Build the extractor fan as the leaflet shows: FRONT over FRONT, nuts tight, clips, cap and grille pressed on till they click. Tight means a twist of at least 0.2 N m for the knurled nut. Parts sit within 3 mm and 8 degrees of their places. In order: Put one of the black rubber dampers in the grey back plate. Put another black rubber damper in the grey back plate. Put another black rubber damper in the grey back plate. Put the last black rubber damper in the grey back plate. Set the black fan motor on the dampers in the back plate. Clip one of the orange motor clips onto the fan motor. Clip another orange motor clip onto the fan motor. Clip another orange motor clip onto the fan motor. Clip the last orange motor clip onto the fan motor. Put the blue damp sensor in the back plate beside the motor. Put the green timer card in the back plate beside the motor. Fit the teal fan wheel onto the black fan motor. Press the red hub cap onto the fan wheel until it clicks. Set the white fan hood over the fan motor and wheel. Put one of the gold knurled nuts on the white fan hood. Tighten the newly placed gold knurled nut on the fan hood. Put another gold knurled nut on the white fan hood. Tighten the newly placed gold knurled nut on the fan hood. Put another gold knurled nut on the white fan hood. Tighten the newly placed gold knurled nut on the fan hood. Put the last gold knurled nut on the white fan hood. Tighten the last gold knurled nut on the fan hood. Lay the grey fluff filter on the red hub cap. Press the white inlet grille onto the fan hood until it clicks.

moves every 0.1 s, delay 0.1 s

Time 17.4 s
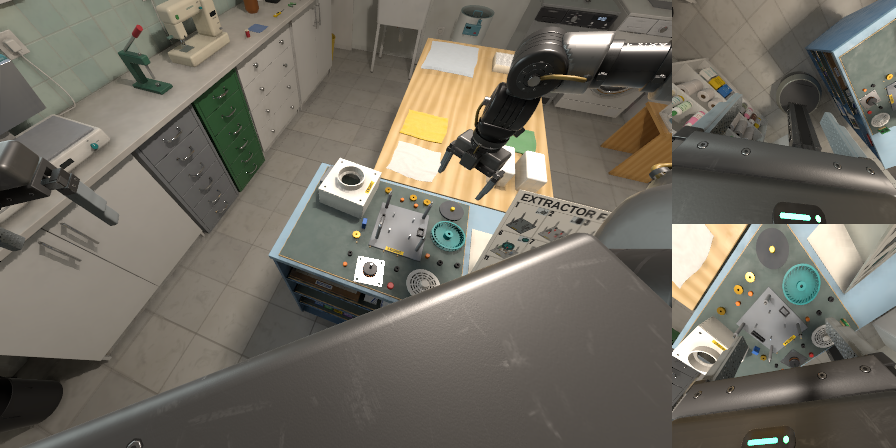C558 R585626355500600500561500420110e629538320 L404578294500600500595500532110e363503249 E480558

R500503494500499500460
R500508487500498500460
R501514477500496500460
R501519470500495500460
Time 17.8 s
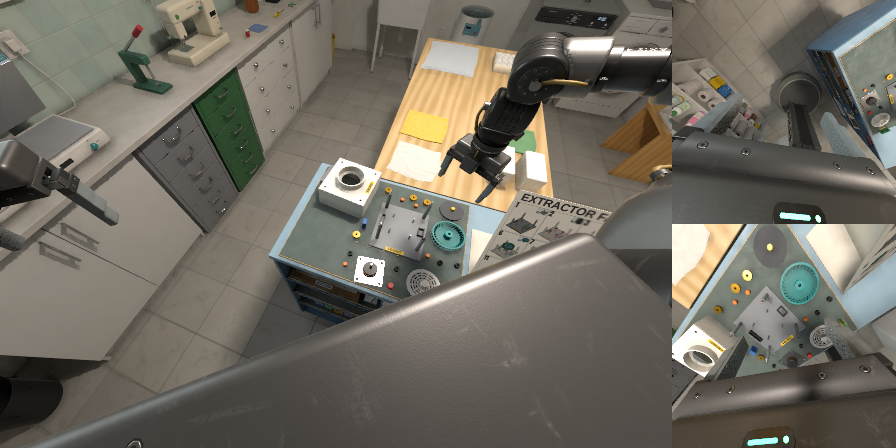C558 R584628352500600500562500421100e630539319 L404578294500600500595500532110e363503249 E480558

R502527462500494500460
R502534456500494500460
R502541455500493500466
R502544458500493500500e508527493
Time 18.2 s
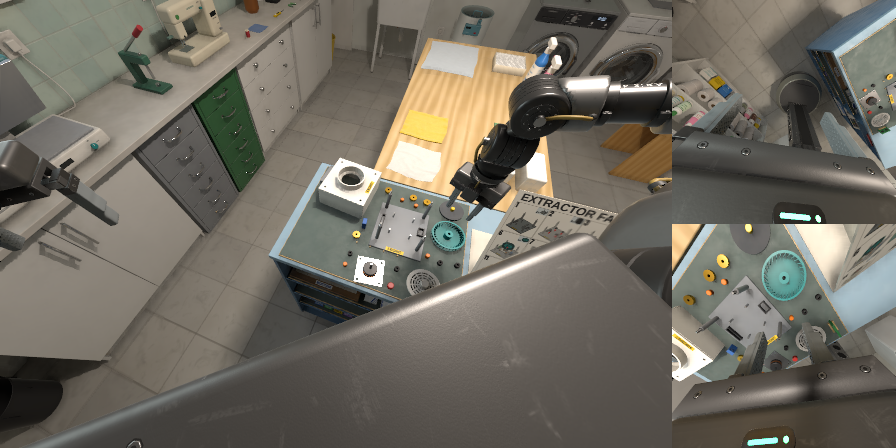C558 R585639338500600500568500426043e634544315 L404578294500600500595500532110e363503249 E480558

R502549465500494500500e504531495 Le499501500
R501552472500496500500e501532498
R501554481e495530503
R501553488500498500500
